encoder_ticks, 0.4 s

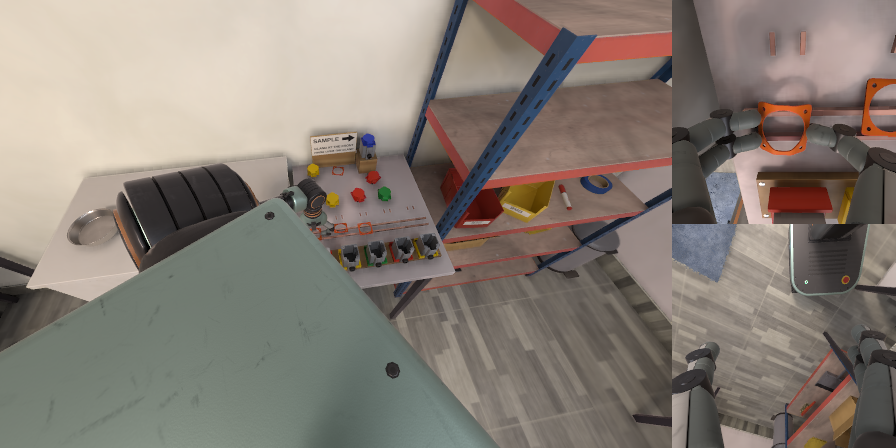R joints -46 9 138 6 -91 -83, 181 -255 99, 1 0 -100, 0 100 0, 126, tips 0 -75 146, 12 74 147, -12 74 147. L joints -17 40 92 39 -75 148, 320 458 10, -1 1 -100, 83 -56 -2, 39, tips 0 29 129, 12 -28 131, -12 -28 131. Torso joints 927. Base. Head 51 57. Camera 94 55 795, 34 42 -84, 78 -63 0
1529,2152,3615,2119,1008,1101,126,0,-75,146,12,74,147,-12,74,147,1850,2501,3096,2487,1195,3727,39,0,29,129,12,-28,131,-12,-28,131,927,0,0,2048,2631,2700

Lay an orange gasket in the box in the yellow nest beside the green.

1529,2153,3615,2120,1008,1102,126,0,-75,146,12,74,147,-12,74,147,1839,2548,3192,2520,1136,3801,37,0,27,130,12,-27,130,-12,-27,130,927,0,0,2048,2630,2700
